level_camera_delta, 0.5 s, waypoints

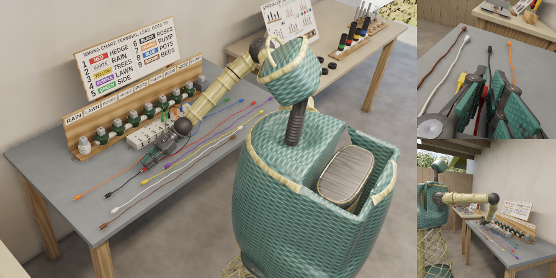R -205 1297 1333, -65 38 -66, -71 0 70, 12. Base. Camera 1355, 3 65 76, 100 -5 0

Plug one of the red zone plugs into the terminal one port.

R475403552545518448488
